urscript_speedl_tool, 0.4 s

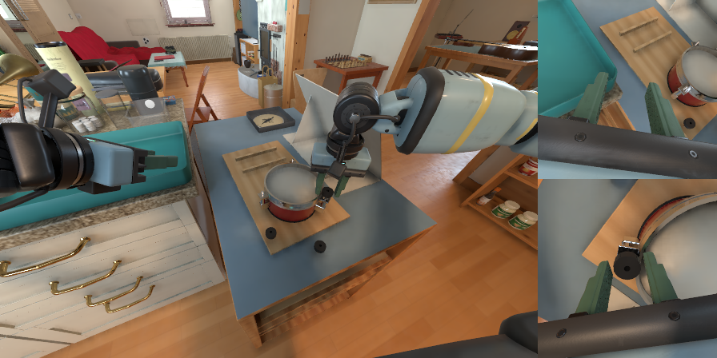R 149 336 310, -1 100 0, -98 -1 19, 37. L -206 207 272, 26 58 77, 95 0 -32, 43. Base. Head -8 44. Camera 456, 0 69 72, 100 0 0

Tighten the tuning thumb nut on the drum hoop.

speedl(in_tool([-0.001, 0.000, -0.001, 0.00, -0.01, -2.15]), a=5) # right
rq_move(170) # right
speedl(in_tool([0.000, 0.000, 0.000, 0.00, 0.00, 0.00]), a=5) # left
rq_move(155) # left
set_base([0.000, 0.000, 0.000])
set_head([0.00, 0.00])
